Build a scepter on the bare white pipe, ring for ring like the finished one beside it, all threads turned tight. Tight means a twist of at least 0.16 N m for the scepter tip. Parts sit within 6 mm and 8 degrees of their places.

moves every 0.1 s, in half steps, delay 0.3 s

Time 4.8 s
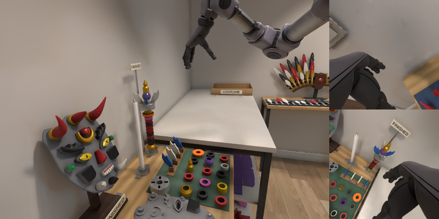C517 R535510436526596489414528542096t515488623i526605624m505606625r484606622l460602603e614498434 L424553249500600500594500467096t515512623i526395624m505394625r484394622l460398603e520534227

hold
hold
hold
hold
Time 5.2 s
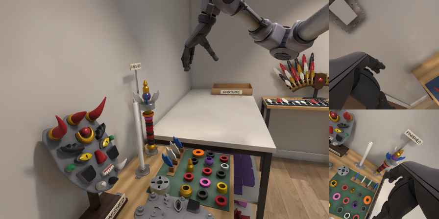C517 R533510422526596489414528542096t515488623i526605624m505606625r484606622l460602603e613498422 L421553235500600500594500467096t515512623i526395624m505394625r484394622l460398603e519534216

hold
hold
hold
Rm500496500
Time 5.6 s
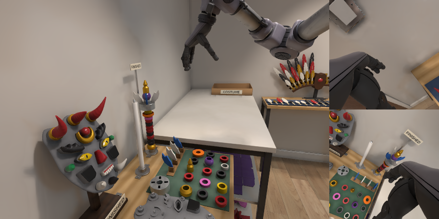C517 R533510423526596489414528542096t515488623i526605624m505606625r484606622l460602603e613498423 L421554236500600500594500467096t515512623i526395624m505394625r484394622l460398603e519534217

Rm500476497r501484501l501495502
Rm500449480r504456492l506472506
Ri500499500m500445456r505438465l512443490
Rm500466457r503453448l511443461
Rm500488473r501479457l506468454
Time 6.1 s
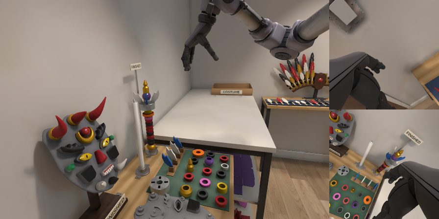C517 R533510422526596489414528542095t515488623i526605624m505590624r485596623l461598605e613498423 L421554236500600500594500467096t515512623i526395624m505394625r484394622l460398603e519534216

Rl501493470
Rm500499495r500500492l499501489
R500502500t500501500i500496501l500500495
R496518494498498502500t500504501i499491501
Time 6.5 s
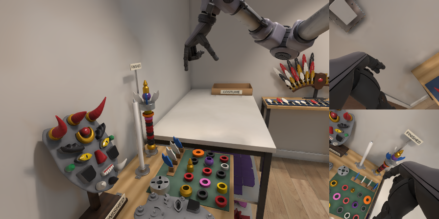C517 R533510422526596489414528542072t515488623i526604625m505545579r489540574l473537572e613498423 L421554236500600500594500467096t515512623i526395624m505394625r484394622l460398603e519534216

R491540485496494504500t500507501i499489501
R486566475492490507500t500509501i499489500
R481586467491488509500t500511500i500495500
R477598464491486509500t500511500i500495500
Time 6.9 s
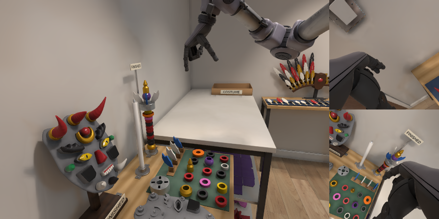C517 R533512422526596489413528541066t515490624i525598626m505544575r489540566l473538560e614499422 L421553236500600500594500467096t515512623i526395624m505394625r484394622l460398603e519534216

R477600464491486511500t500503500i500495500
R477602464489486511500t500514501i498481499m500500498r500501498l500500498
R479600466491486509500t500503500i500499500m500500499r500501500l500499500
R477602462491486509500i500503500l500500501
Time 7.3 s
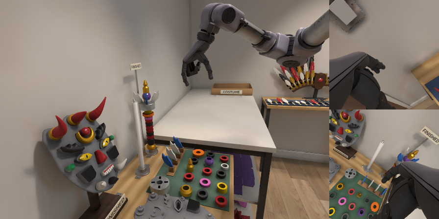C517 R528530415521596485408525531048t515503624i524589626m505544575r489540566l473538560e616513415 L421554236500600500594500467096t515512623i526395624m505394625r484394622l460398603e519534216

R475600462489486509500m500500501r500500501l500500501
R477600466489486509500
R477602466489486509500
R477600464491486509500
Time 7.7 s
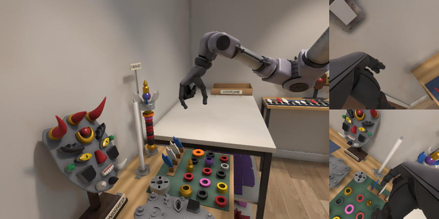C517 R524551407517596479404521520042t515508624i524585626m505544573r489541566l473537560e614531400 L421553236500600500594500467096t515512623i526395624m505394625r484394622l460398603e519534216

R477602464489486509500
R477600466489486509500
R477602466489486509500
R477600466489486507500
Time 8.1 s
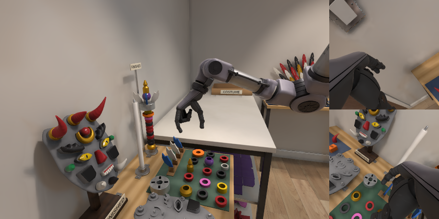C517 R520569400514595474402517509043t515507624i524586626m505544574r489541566l473537560e611540388 L421554236500600500594500467096t515512623i526395624m505394625r484394622l460398603e519534216

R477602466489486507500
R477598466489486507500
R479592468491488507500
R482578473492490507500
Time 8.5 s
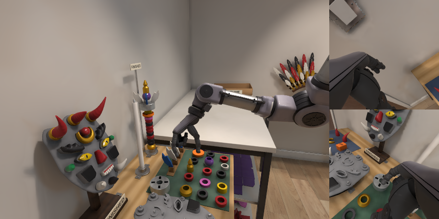C517 R514593392512593466401512496043t515507624i524586626m505544574r489540566l473537560e604547374 L421554236500600500594500467096t515512623i526395624m505394625r484394622l460398603e519534216

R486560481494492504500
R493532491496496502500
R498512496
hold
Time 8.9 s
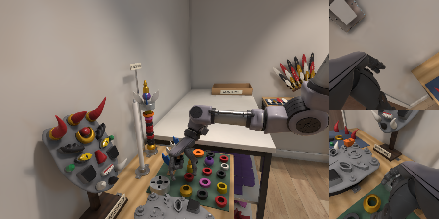C517 R511609386512591460401507488043t515507624i524586626m505544574r489540566l473537560e597548370 L421553236500600500594500467096t515512623i526395624m505394625r484394622l460398603e519534216

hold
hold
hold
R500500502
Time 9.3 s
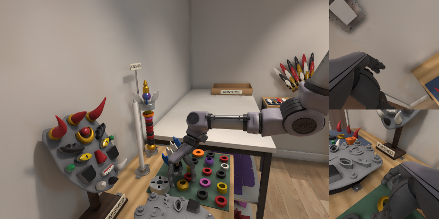C517 R510613384511591459401506486043t515507624i524586626m505544574r489540566l473537560e595548369 L421554236500600500594500467096t515512623i526395624m505394625r484394622l460398603e519534216

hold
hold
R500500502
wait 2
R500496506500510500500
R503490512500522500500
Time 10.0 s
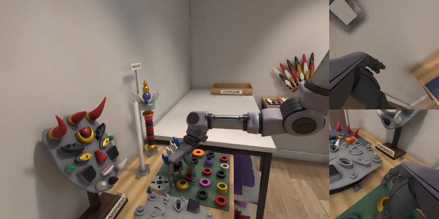C517 R510613385511591459401506486043t515507624i524586626m505544574r489540566l473537560e595548370 L421553236500600500594500467096t515512623i526395624m505394625r484394622l460398603e519534216

R506486520500534500500
R506484526500542500500
R506486526500550500500
R506490524500552502500
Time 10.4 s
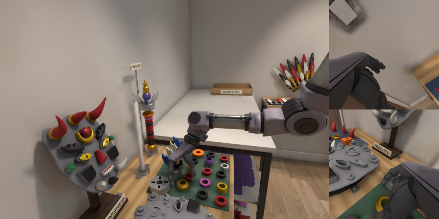C517 R510612386508591458400506493043t515507624i524586626m505544574r489540566l473537560e597548370 L421553236500600500594500467096t515512623i526395624m505394625r484394622l460398603e519534216

R503500516500548502500
R501508512500546500500
R500518504500538500500
R500522498500528500500
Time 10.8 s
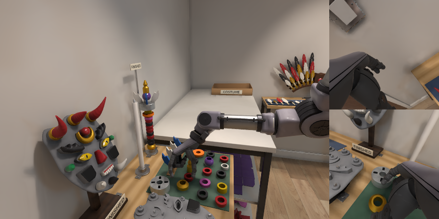C517 R510609392492591458405506530043t515507624i524586626m505544574r489540566l473537560e608550366 L421554236500600500594500467096t515512623i526395624m505394625r484394622l460398603e519534216

R500516496502514500500
hold
R500502500
R500502500500500500500
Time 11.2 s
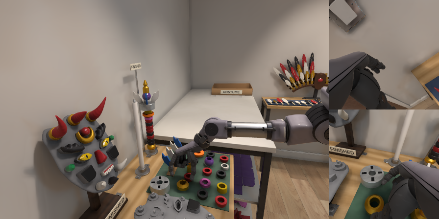C517 R510612393483590461414506551043t515507624i524586626m505544574r489540566l473537560e609551361 L421554236500600500594500467096t515512623i526395624m505394625r484394622l460398603e519534216

R500504500t500503500i500498500
R502516494t500506500i500495500
R503528488
R503532488t500504500i500495500
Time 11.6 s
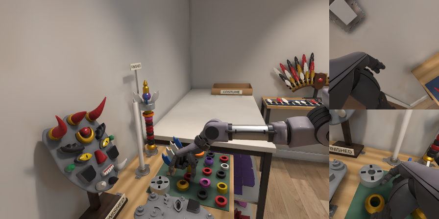C517 R510613392482591462415506552043t515507624i524586626m505544574r489540566l473537560e609551359 L421554236500600500594500467096t515512623i526395624m505394625r484394622l460398603e519534216

R501526492t500503500i500495500
R500514498i500495500
Rt500502500i500495500
Rt500503500i500495500
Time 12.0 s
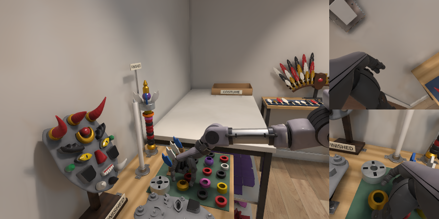C517 R510619390482591462415506552034t515513624i523580626m505544574r489540566l473537560e607552357 L421554236500600500594500467096t515512623i526395624m505394625r484394622l460398603e519534216

R500500500t500504500i500495500
Rt500504500i500495500
Rt500502500i500497500
Rt500509499i499491498m500500498r500500498l500500498
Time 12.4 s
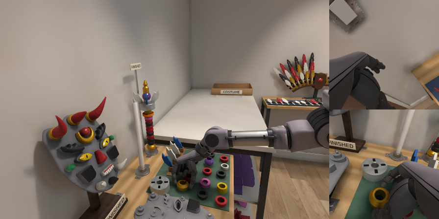C517 R510620390482591462415506552029t515515624i523574626m505544574r489540566l473537560e607552357 L421554236500600500594500467096t515512623i526395624m505394625r484394622l460398603e519534216

Rt501516497i499486496m500500497r500500497
R500496500t502518497i499484496m500500497l500500497
R498474502500502500500t503519497i499483496m500500497r500500497
R496446504500506500500t503518497m500500497r500500497l500500498
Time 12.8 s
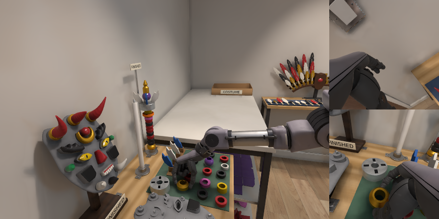C517 R510620390482591462415506552027t515516624i523572626m505544573r489541565l473537558e607552357 L421554236500600500594500467096t515512623i526395624m505394625r484394622l460398603e519534216

R489416509500510500500m500500497l500500498
R481398512500512500500m500500497r500500497l500500498
R469390518500516500500
R462390525498518500500m500500497r500501497l500501498
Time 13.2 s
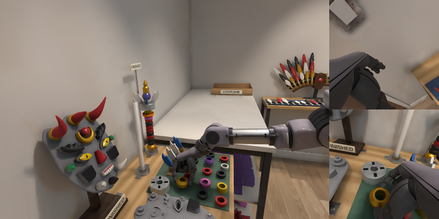C517 R510613391482591462416506555025t514518624i523572626m505544569r489541561l473537556e609552357 L421554236500600500594500467096t515512623i526395624m505394625r484394622l460398603e519534216

R460394527498520500500
R460392527500520500500t504517497m500500497r500501498l500501498
R458390525500520500500
R458394525500520500500
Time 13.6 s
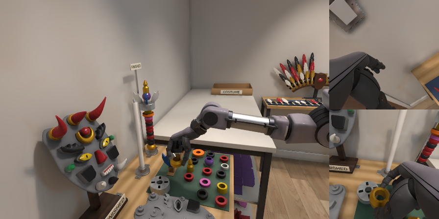C517 R503591395477590464423506564025t514518624i523572626m505544566r488541558l473538553e605551360 L421553236500600500594500467096t515512623i526395624m505394625r484394622l460398603e519534216

R458392527500520500500m500501499r500501499l500501499
R460396525500518500500
R460394525500518500500
R458392527500520500500
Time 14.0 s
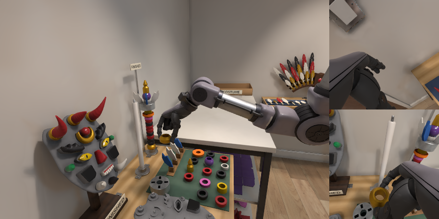C517 R495568400472591468434506575025t515518624i523572626m505544564r488542557l473539552e592550363 L421554236500600500594500467096t515512623i526395624m505394625r484394622l460398603e519534216

R454394530500522498500
R448402532500522498500
R435428541500520500500
R424454550500520500500
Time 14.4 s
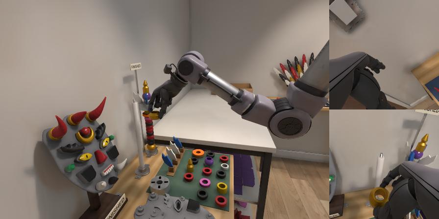C517 R486546406468590472445506583026t515518624i523572626m505545563r488543556l472540551e574544366 L421554236500600500594500467096t515512623i526395624m505394625r484394622l460398603e519534216

R430482548502516500500
R449502534502510500500
R471510518
hold
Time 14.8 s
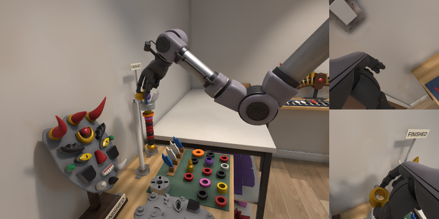C517 R473533415465591476457507590026t515518624i523572626m505545563r488543556l472540551e557533369 L421553236500600500594500467096t515512623i526395624m505394625r484394622l460398603e519534216

hold
hold
R500500500500502500500
R500502500
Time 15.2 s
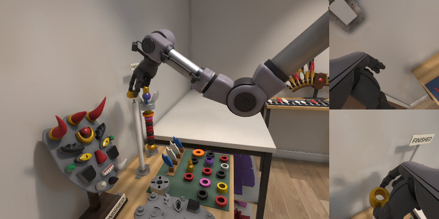C517 R467534419464591478460506591026t515518624i523572626m505545563r488543556l472540551e555531370 L421554236500600500594500467096t515512623i526395624m505394625r484394622l460398603e519534216

R500518498
R500534496
R500542496
R500542500
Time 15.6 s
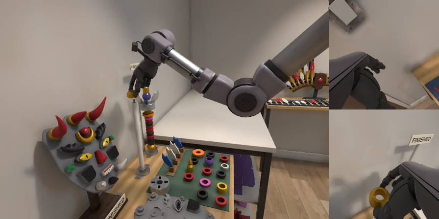C517 R467534419464591479461506592026t515518624i523572626m505545563r488543556l472540551e555532369 L421553236500600500594500467096t515512623i526395624m505394625r484394622l460398603e519534216

R500558500
R498578500
R498600498
R498610500500500502500
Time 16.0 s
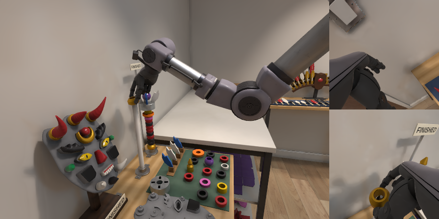C517 R468543418464591478461506592026t514517624i523571626m505545563r488543556l472540551e558535368 L421554236500600500594500467096t515512623i526395624m505394625r484394622l460398603e519534216

R498618500t505518497l500501499
R498620498
R496618498
R496616498
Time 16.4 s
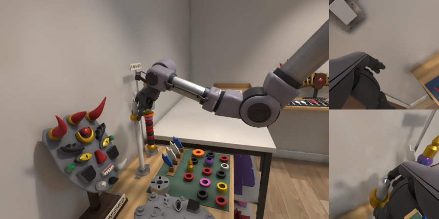C517 R468563418464591478461506592026t514517624i523571626m505545563r488543556l472540551e564539365 L422554236500600500594500467096t515512623i526395624m505394625r484394622l460398603e519534216

R496618498
R496618498
R496610498
R496598500
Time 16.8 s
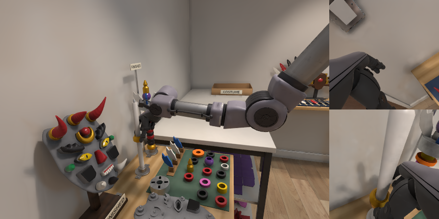C517 R468588418464591478461506592026t514517624i523571626m505545563r488543556l472540550e565540364 L422554236500600500594500467096t515512623i526395624m505394625r484394622l460398603e519534216

R496576500
R496550498
R496524498
hold
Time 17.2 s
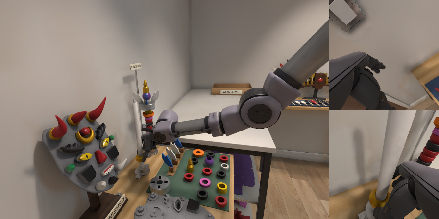C517 R468610418464591478460506592026t514517624i523571626m505545563r488543556l472540550e558535365 L422554236500600500594500467096t515512623i526395624m505394625r484394622l460398603e519534216

hold
hold
R496498498502500498500t504514498i499487497
R496498498504500496500t501505499i499496499
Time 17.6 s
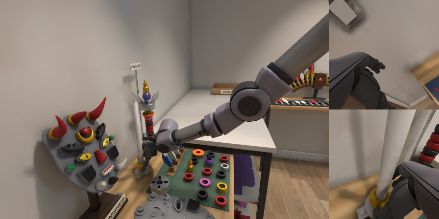C517 R468615418464591478461506592026t514517624i523571626m505545563r488543556l472540550e555533366 L422554236500600500594500467096t515512623i526395624m505394625r484394622l460398603e519534216

R496498498504500494500t500499500i500501500
R498494498504500494500
R508476503t500499500i500501500
R525454508
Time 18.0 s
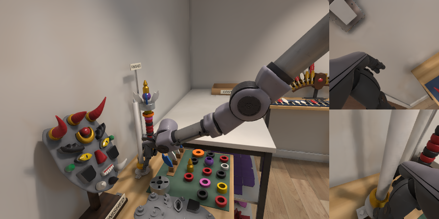C517 R468615418466592480461506592028t514516624i523572626m505545563r488543556l472540550e555533366 L421554236500600500594500467096t515512623i526395624m505394625r484394622l460398603e519534216

R549436512500502500500t500497500i500503500
R565426509500504500500t501494500i501508500m500499503r500499503l500499503
R582432502500506500500t501494500i501509500m500500506r500498506l501498505
R598444496498506500500t501497500m500500506r500497507l501497506
